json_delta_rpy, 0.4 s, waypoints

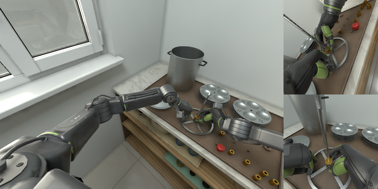R 575 -95 905, 9 61 -79, 97 -22 -5, 20, tips 13 33 124, 24 68 125, 7 67 125, -10 40 63, -21 40 56. L 547 -14 889, 1 0 -100, -57 82 -1, 0, tips 13 -44 122, 24 -46 122, 6 -53 124, -10 -43 56, -22 -42 51. Base. Camera 100 31 1437, 67 29 -68, 40 -92 0

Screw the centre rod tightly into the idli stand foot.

{"right": {"position": {"x": -0.7, "y": 0.2, "z": 0.9}, "rotation": {"roll": -0.3, "pitch": -0.2, "yaw": -22.0}, "grip": 0.05, "thumb": {"thumb_x": 4.8, "thumb_y": 23.2, "thumb_z": -9.0}, "index": {"index_x": -1.9, "index_y": -12.0, "index_z": -3.0}, "middle": {"middle_x": -0.8, "middle_y": -13.1, "middle_z": -4.0}, "ring": {"ring_x": 0.0, "ring_y": 0.0, "ring_z": -4.0}, "little": {"little_x": 0.3, "little_y": 0.0, "little_z": -2.8}}, "left": {"position": {"x": 0.0, "y": 1.3, "z": -3.9}, "rotation": {"roll": 0.2, "pitch": 0.1, "yaw": 0.1}, "thumb": {"thumb_x": 7.0, "thumb_y": -28.9, "thumb_z": -17.0}, "index": {"index_x": -3.7, "index_y": 8.6, "index_z": -5.1}, "middle": {"middle_x": -1.3, "middle_y": 15.7, "middle_z": -9.8}, "ring": {"ring_x": -0.1, "ring_y": -0.2, "ring_z": -0.1}, "little": {"little_x": 0.4, "little_y": 0.0, "little_z": -0.1}}, "base": {"forward": -0.2, "left": -0.1, "turn_left": 0.0}}
